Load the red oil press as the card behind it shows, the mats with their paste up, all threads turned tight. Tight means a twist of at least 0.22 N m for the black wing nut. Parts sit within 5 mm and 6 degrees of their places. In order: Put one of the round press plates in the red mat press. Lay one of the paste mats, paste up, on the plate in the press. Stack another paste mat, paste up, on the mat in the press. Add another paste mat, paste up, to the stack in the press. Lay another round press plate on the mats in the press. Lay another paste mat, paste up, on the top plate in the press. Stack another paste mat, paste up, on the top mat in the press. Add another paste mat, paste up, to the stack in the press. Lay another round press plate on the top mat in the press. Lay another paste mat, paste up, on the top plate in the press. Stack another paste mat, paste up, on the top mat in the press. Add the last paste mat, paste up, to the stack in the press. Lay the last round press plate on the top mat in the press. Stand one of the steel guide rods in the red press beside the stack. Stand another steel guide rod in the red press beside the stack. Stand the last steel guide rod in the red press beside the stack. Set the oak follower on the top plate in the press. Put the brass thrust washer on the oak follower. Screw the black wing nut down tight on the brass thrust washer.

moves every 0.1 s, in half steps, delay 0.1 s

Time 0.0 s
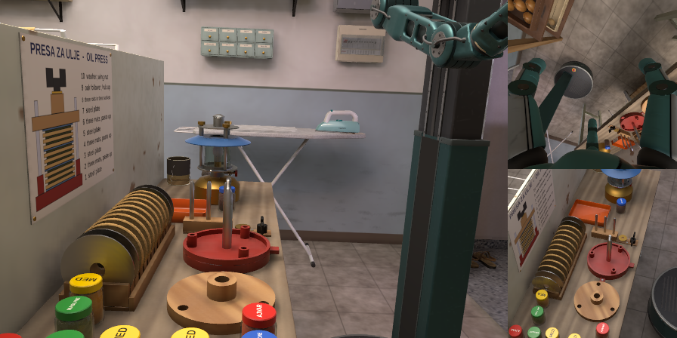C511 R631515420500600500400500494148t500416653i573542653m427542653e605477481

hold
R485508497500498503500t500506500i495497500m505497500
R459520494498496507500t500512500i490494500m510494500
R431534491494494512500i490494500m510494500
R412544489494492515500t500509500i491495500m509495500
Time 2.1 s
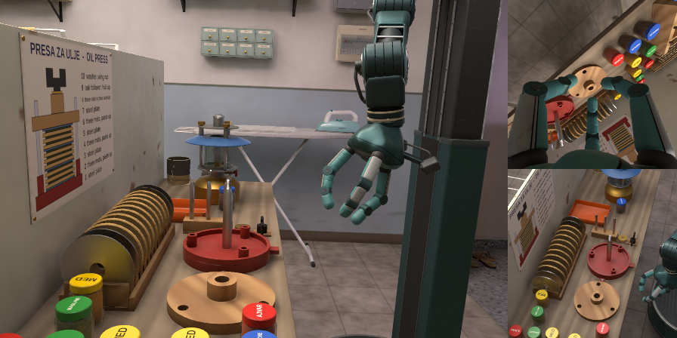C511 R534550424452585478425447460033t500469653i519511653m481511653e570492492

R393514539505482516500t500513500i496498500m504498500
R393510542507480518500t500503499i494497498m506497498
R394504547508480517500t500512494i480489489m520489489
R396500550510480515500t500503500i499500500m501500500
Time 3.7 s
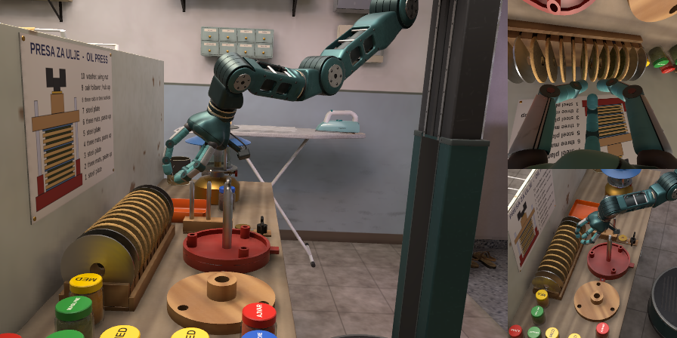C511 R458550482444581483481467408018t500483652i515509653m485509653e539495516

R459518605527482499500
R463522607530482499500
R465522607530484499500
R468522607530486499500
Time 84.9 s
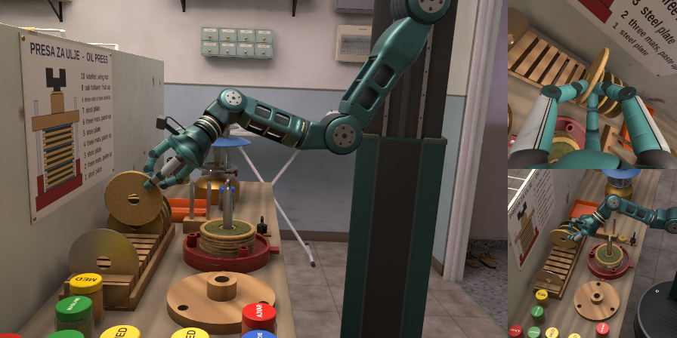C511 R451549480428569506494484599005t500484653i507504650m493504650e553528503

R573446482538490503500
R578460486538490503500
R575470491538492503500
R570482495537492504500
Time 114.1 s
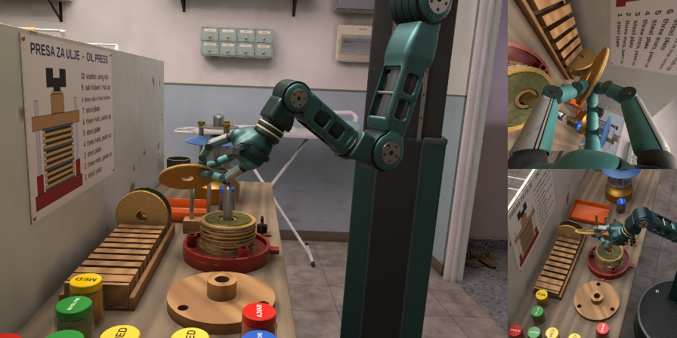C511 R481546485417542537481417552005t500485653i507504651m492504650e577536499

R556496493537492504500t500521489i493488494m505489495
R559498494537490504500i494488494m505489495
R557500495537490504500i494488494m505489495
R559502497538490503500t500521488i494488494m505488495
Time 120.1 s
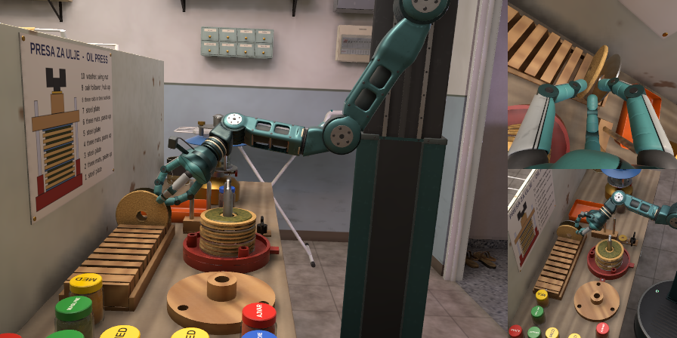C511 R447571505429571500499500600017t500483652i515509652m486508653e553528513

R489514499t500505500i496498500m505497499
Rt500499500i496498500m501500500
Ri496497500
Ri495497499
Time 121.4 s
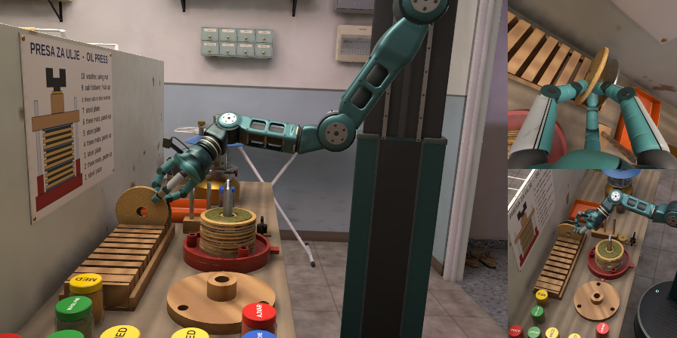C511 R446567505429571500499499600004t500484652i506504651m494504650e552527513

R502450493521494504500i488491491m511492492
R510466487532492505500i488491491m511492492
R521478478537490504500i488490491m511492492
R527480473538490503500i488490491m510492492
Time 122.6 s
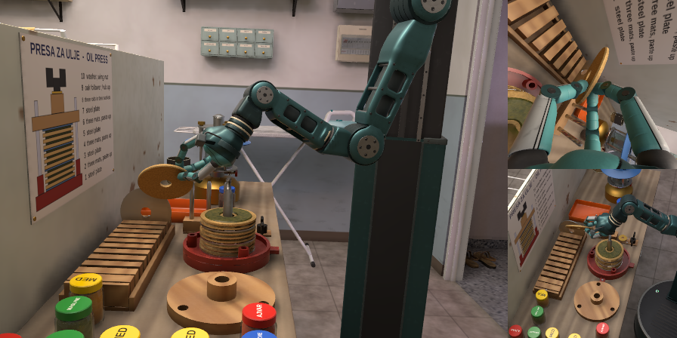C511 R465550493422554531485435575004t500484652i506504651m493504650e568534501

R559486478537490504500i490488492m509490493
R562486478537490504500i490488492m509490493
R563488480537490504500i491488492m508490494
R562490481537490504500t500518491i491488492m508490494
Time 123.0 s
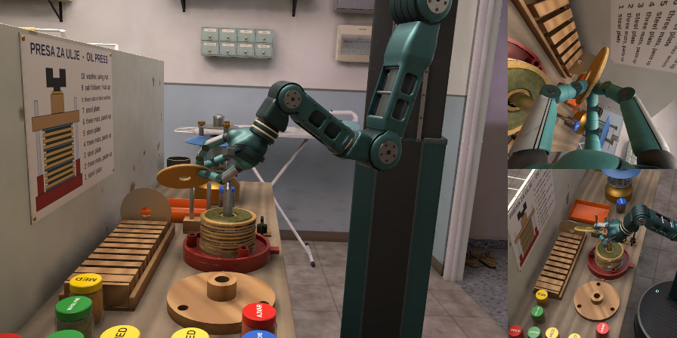C511 R477547489418543537482418554004t500484652i506504651m493504650e578536500

R562494481537490504500i491488492m508490494
R562496484537490504500i491487492m508490494
R563498486537490504500i491487492m508489494
R562502488535490502500i492487492m507489494
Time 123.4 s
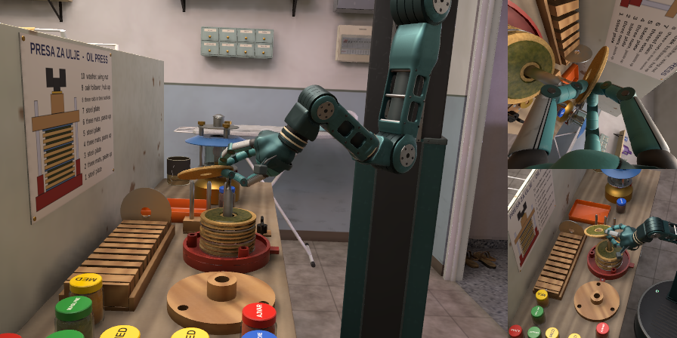C511 R490545485414530540481406530004t500484652i506504651m493504650e587538503

R557506491532490502500i492487492m507489493
R545506492525492503500t500518490i492487492m507489493
R525504496514494502500i492487492m507489493
Ri492487492m506489494
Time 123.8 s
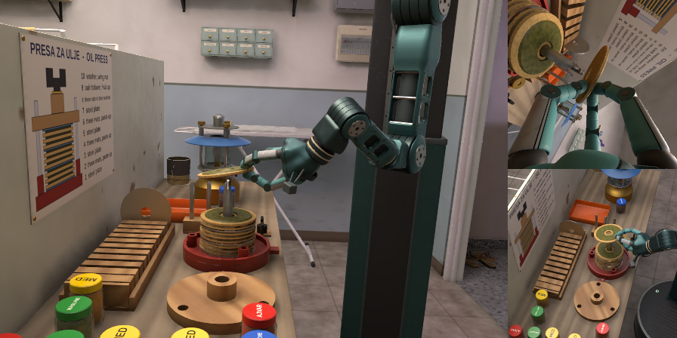C511 R501546483411520540481402509004t500484652i506504651m493504650e592538507

Ri492487492m506489494
Ri493487492m506489494
Ri493487492m506489494
Ri493487493m506489495
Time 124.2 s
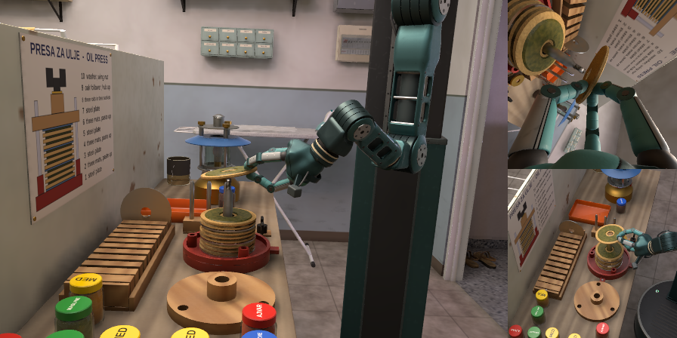C511 R501546483410520539481402508004t500484652i506504651m493504650e592538507

R501512502499502498500i493487493m506489495
R500532503i493487493m505489495
R500546503496500495500i493487493m505489494
R498552501495500491500i493487493m505489494
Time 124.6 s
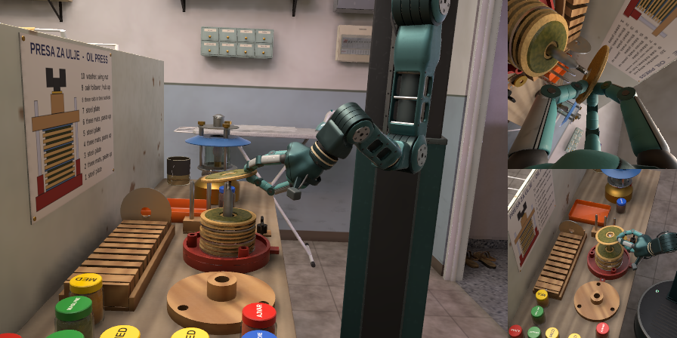C511 R501550484411522540480402509004t500484652i506504651m493504651e593538508

R497550500495500491500i493487493m505489494
R497548500495502491500t500517491i492492494m506493496
R498542501494502489500t500508496i497495497m502495498
R497532500494500489500t500499500i501500500m500500501
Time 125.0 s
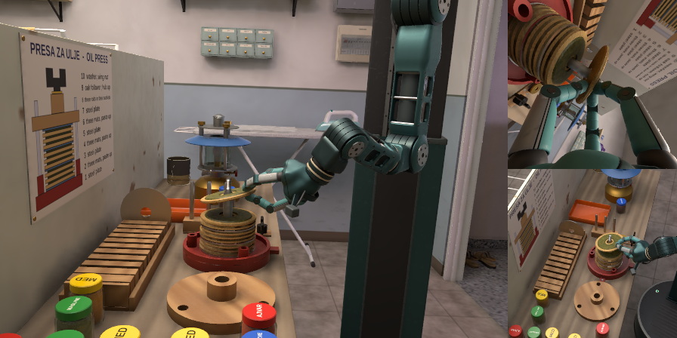C511 R501561484413529540474404512004t500484652i506504651m493504650e593538508

R497520500492498483500t500499500m499500500
R497512503490498478500t500499500i502501500m498501500
R496506501492500481500t500499500i502501500m498501500
Rt500497499i503502500m496502500
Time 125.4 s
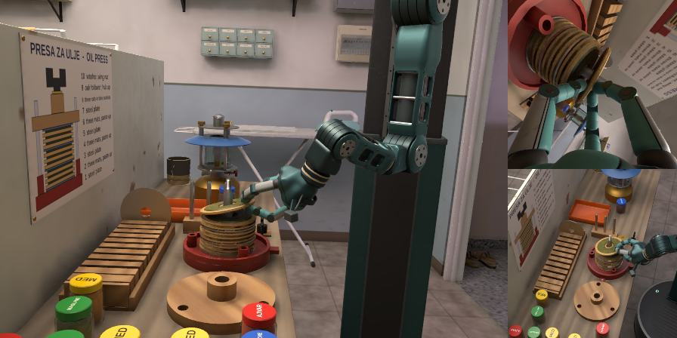C511 R500565484418543537461410518009t500480653i508505651m492505651e591538506

R500500500499500498500i503502500
hold
hold
R500500500
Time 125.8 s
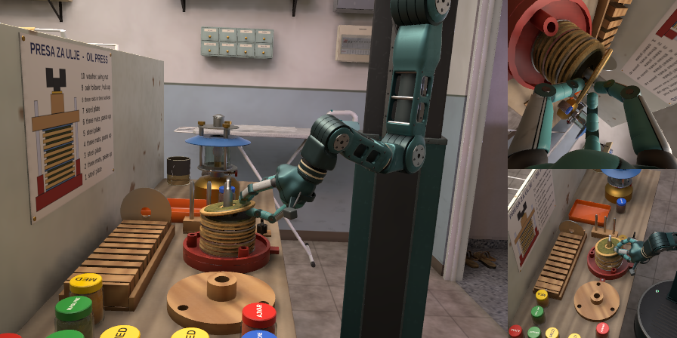C511 R500565484418544537460410519016t500477652i511506651m489507651e591538506

R497504500497500493500
R496508501492500481500
R506506498490500478500
R524502491493500482500t500501500
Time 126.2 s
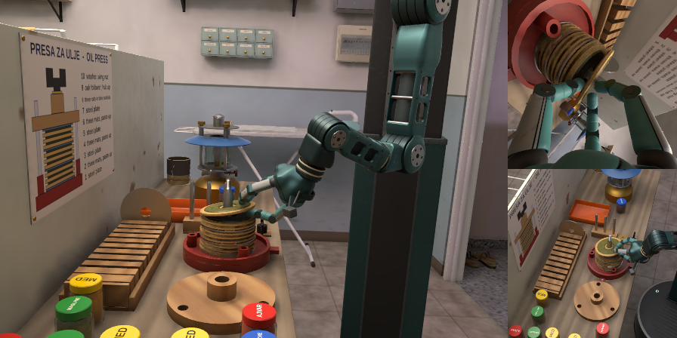C511 R500566484422552535453414522016t500477652i511507651m488507651e588538504

R534490485491502489500t500503499i499499500m501499500
R532474485485504497500t500508497i492496496m508496496
R514460492476508502500t500513494i486492492m514492492
R490452498468512502500t500513494i486492491m514492491
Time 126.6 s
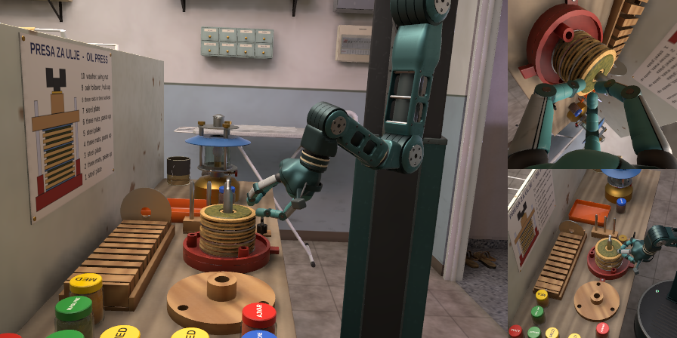C511 R506563481426559531448420530008t500482650i508505649m492505649e589538505

R465446505464514503500t500496503i509505504m492505504
R448444508463516504500t500494505
R436444516464516506500m491505504
R429448523465518505500
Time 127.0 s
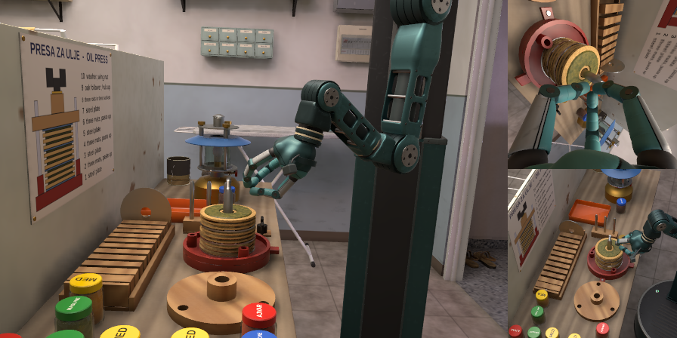C511 R498553482427565523455430555013t500483652i512507651m488507651e582537502

R425460534464520503500m498501501
R423474544466520502500
R424492553466522502500
R429506559467522501500
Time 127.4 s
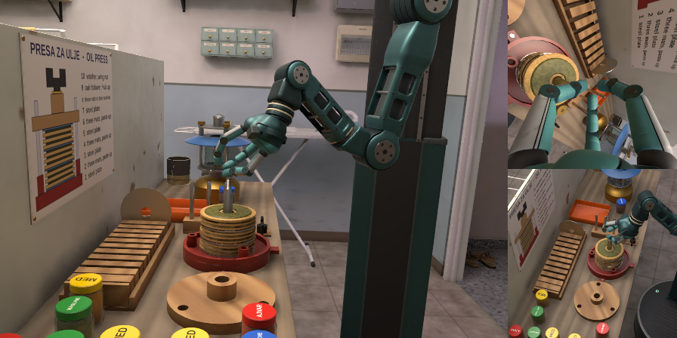C511 R483545489429568516465445576018t500483652i515509652m485509653e569535504

R435520562467522501500
R438532563466522502500
R439544562466522502500
R441552560466522502500
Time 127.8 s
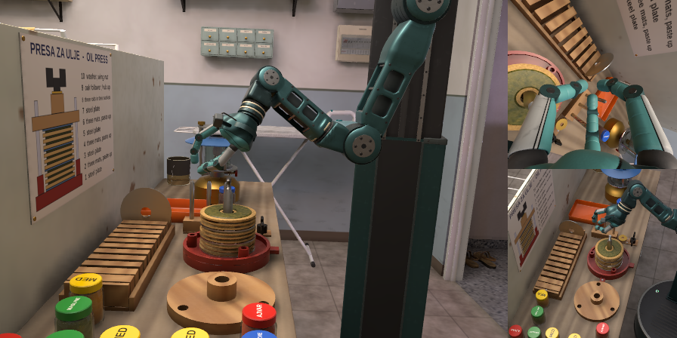C511 R469550502431571510479466592018t500483652i515509652m485509653e563533509

R442556552467522503500
R441560542465522505500
R447558527468520505500
R454550513473516504500
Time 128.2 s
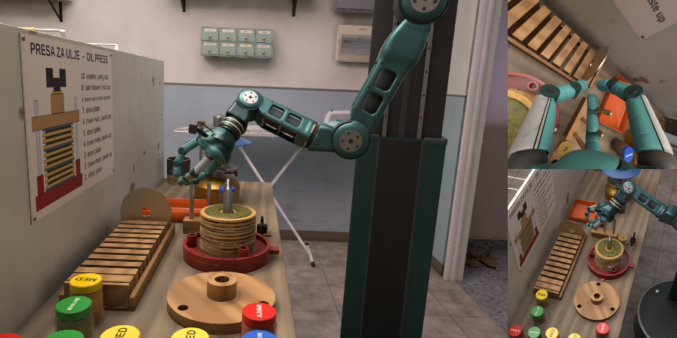C511 R457562512431572504494490599018t500483652i515509652m485509653e559531514

R470534504483510504500
R484516500
R497504500498502501500
R502500499
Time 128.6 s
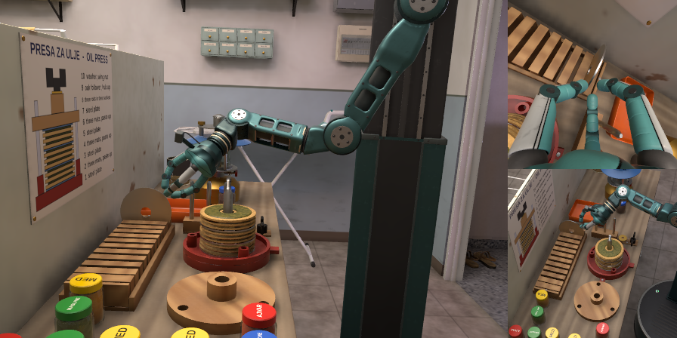C511 R451568513429571500501500600018t500483652i515509652m485509653e556529516

hold
R495508497
R482520497500498500500
R469530497t500505500i496498500m505497500
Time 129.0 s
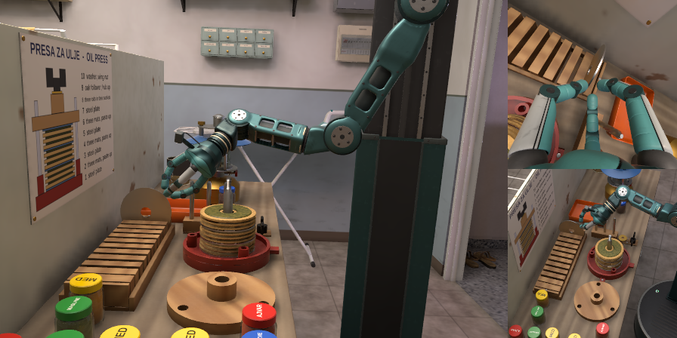C511 R451569512429571501501501600018t500483652i515509652m485509653e555529516

R466532499
R476524499i496498500
R489512499t500505500i496498500m505497500
Rt500505500i496498500m505497500
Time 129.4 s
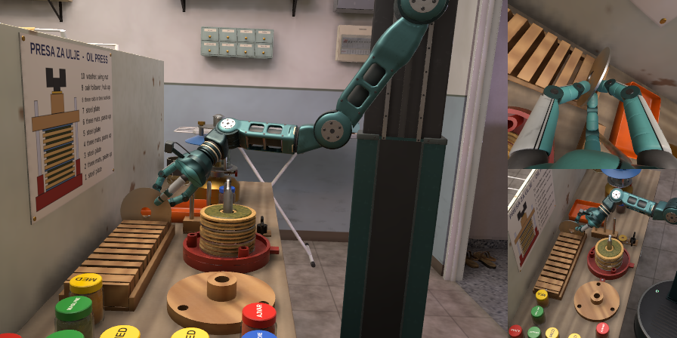C511 R445575512429571500501501600009t500488652i512507652m489506653e550526516

Rt500499500i496498500m501499500
Ri495497500m500500499
Rt500499499i494497499
Rt500507497i493496496m509495496
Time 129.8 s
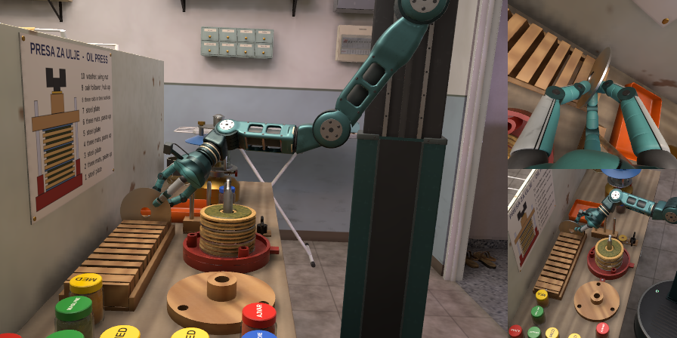C511 R445575512429571500501501600005t500487653i507504653m491505653e550526516

Rt500521489i480488484m524486484
Rt500531480i469482470m535480469
R500486500t500532476i466480464m536479463
R500466500t500531477i465480464
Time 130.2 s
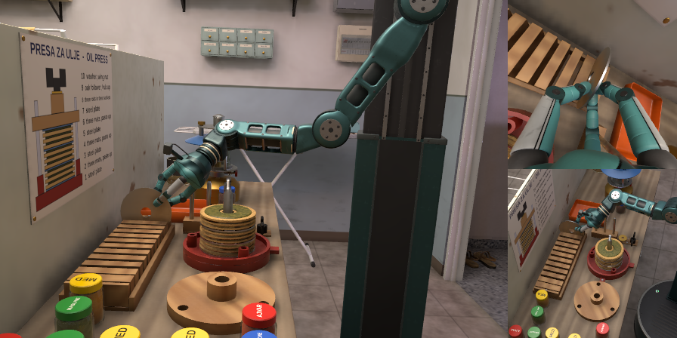C511 R445575512430571500501501600000t500490652i505503651m494503651e550526516

R498444501503498500500
R500432500506498501500t500531478i466480465m535480465
R503434497512496503500
R506450495524494504500
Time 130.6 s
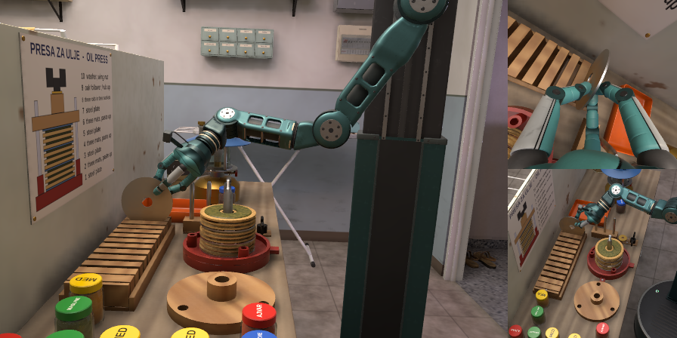C511 R445564512430571501500498600000t500490652i505503651m495503651e550526516

R512464490532490502500
R522468485538490503500
R532470479538490503500
R541470475535490502500
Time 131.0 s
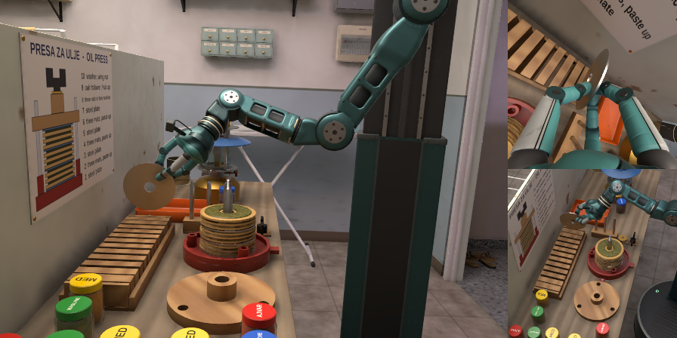C511 R448556510428568513493475596000t500490652i505503651m495503651e553528511

R547470472535490502500
R549474471537490504500
R552476469538490503500
R553478467538490503500
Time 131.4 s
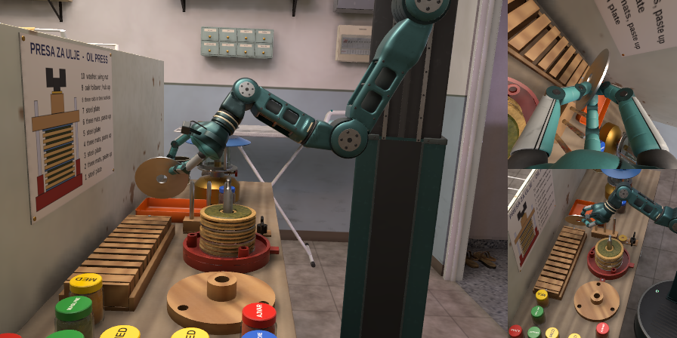C511 R459550504425561526486448584000t500490652i505503651m495503651e560532506

R556478468535490502500
R558480467535488502500
R558484467537488504500
R561488467537490504500
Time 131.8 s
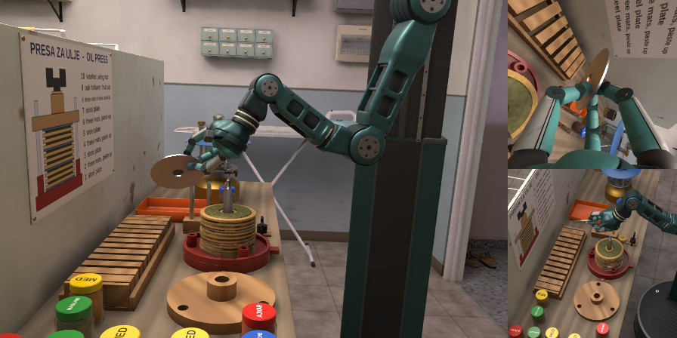C511 R469546498422553533482430569000t500490652i505503651m495503651e569535502

R561490467537490504500
R559490468537488504500
R559494471537488504500
R557498472535490505500
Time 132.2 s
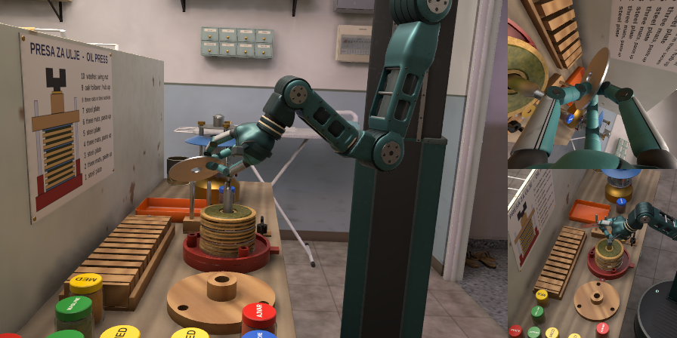C511 R481544492418541539479414547000t500490652i505503651m495503651e579537501

R558502474536488507500
R557504475536488507500
R554504477535488505500
R548504480529490505500
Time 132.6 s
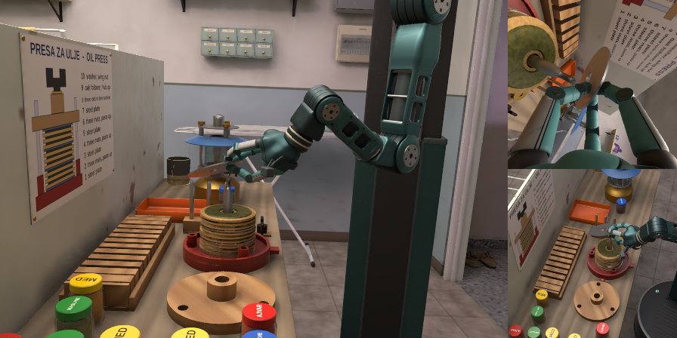C511 R493544487413528541480405522000t500490652i505503651m495503651e588538504

R536502487521492504500
hold
R503500500503500500500
hold
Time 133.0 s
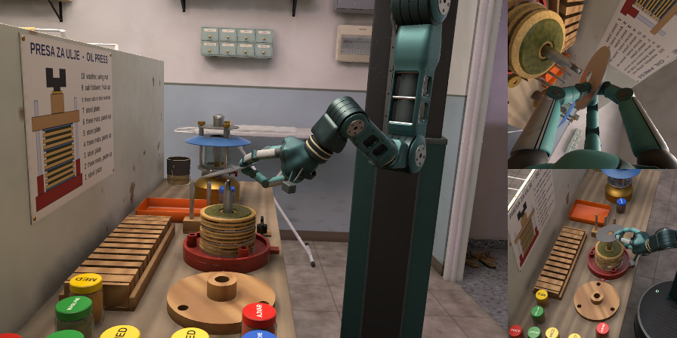C511 R499545484411521540481402509000t500490652i505503651m495503651e591538506

R500500500501500502500
hold
R502498499
R500510500
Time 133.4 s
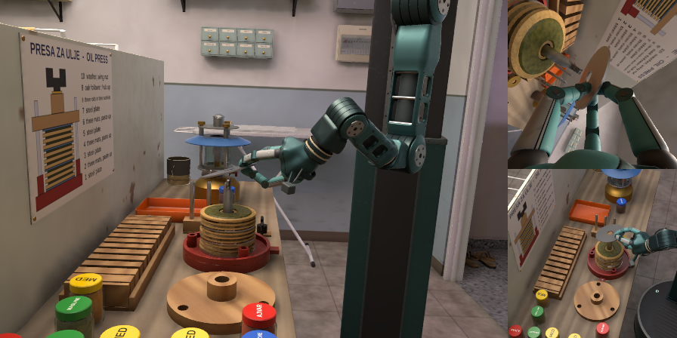C511 R498545484411521540481402508000t500490652i505503651m495503651e591538506

R498532501
R500550503
R501556502501500502500
R503556500501500504500
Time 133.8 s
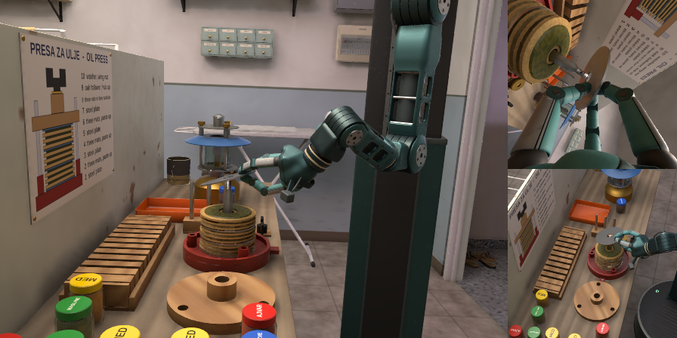C511 R498553484411520540481402508000t500490652i505503651m495503651e593538508

R502554499501500504500
R500544500499500498500t500528481i469482470m532482470
R500530500496500488500t500514491i484491486m517490486
R500516500491500479500t500497499i504502499m496502499
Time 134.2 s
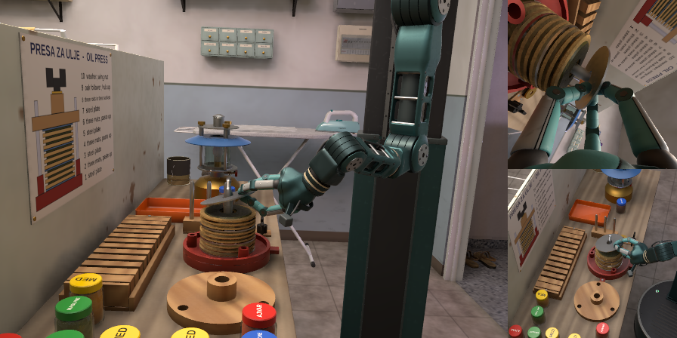C511 R498563484411522540480403509000t500490652i505503651m495503651e594538508

R500506500487500472500t500491500i512507501m488507501
R500500500488500476500t500490501
R500498500494500487500t500492501
Rt500496500
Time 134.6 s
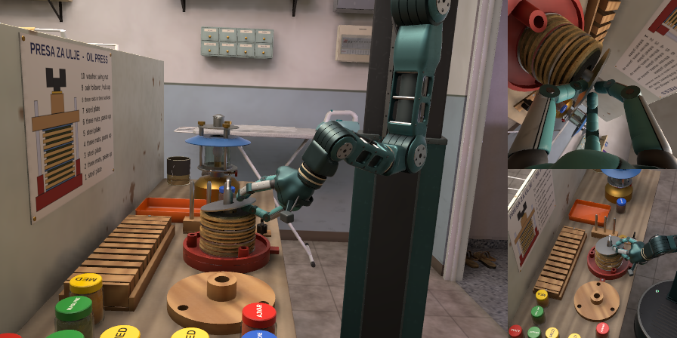C511 R498564484416538538466407516020t500479653i515509652m485509652e591538506

hold
Rt500499500
R500502500497500497500t500501500
R500502500492500483500
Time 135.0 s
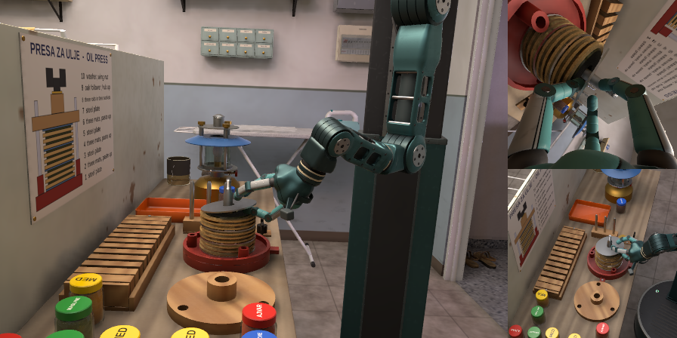C511 R498564484416539538465408516025t500477653i517510652m483510652e591538506

R504502499489500473500t500502500
R513500494489500473500
R524496488492500481500t500500499i502501500m498501500
R536486484494500489500
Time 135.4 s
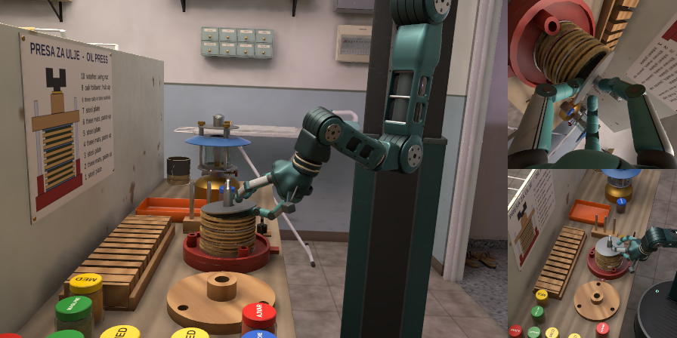C511 R500565484424555535450416522025t500478653i517510652m483510652e587538504

R536478484495506497500
R524478491487516500500
R507484499477526500500t500501500
R497488512474530500500
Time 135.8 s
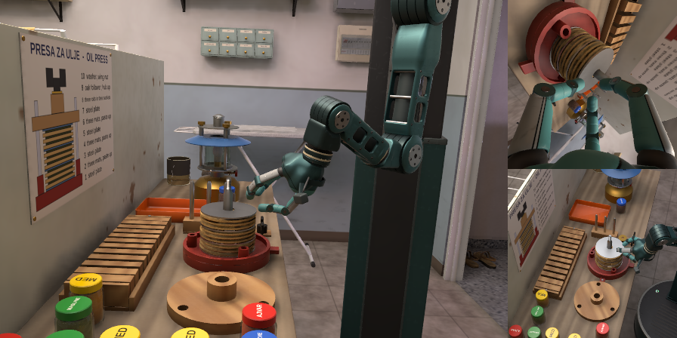C511 R506561481427559535450419532028t500477652i519511652m481511652e587538503

R492490522474532500500
R488490530474532500500
R486492534475532497500
R484492538475532497500
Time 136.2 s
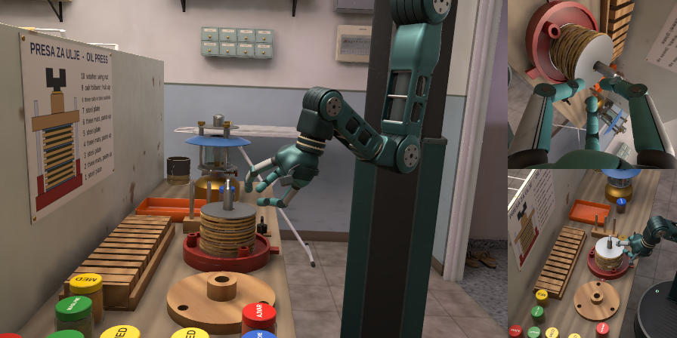C511 R505559486436566539460428557027t500478652i519511652m481511652e585538503

R481492541478532498500
R479494545478532498500
R478496546476532496500
R476498547476532496500
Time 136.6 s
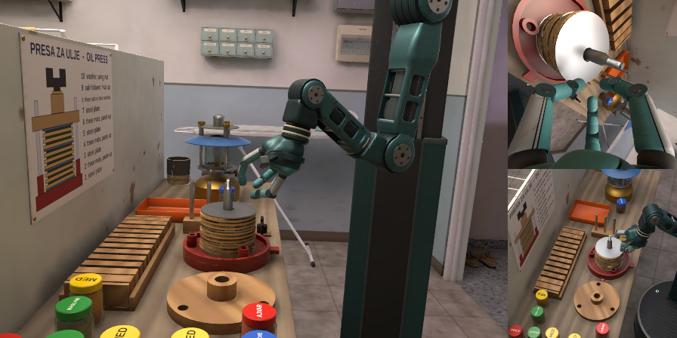C511 R501558495447575541473440576027t500478652i519511652m481511652e581537503

R472498548478532495500
R470498549478532495500
R470498549477532493500
R472500551477530493500
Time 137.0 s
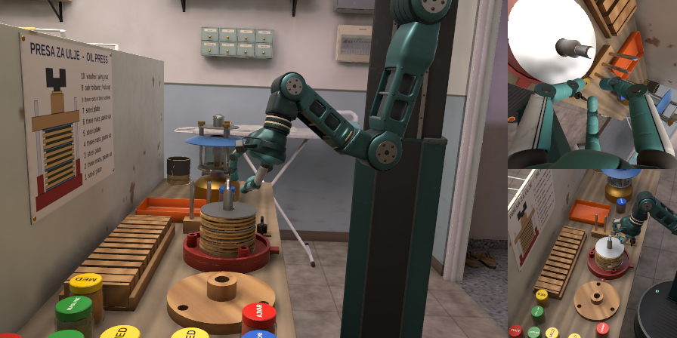C511 R496558505460583538491455589027t500478652i519511652m481511652e573536505

R470500552475530492500
R471498554477530490500
R473496552477530490500
R476498550476530489500
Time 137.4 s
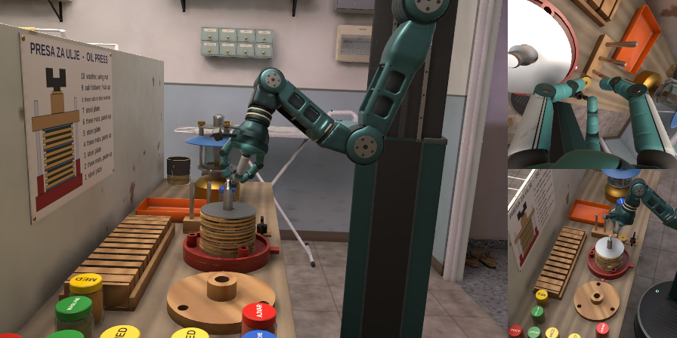C511 R490558515473591530508471595027t500478652i519511652m481511652e563533510

R478498549476530489500
R482498545477528488500
R486500540476528486500
R488504533476528486500
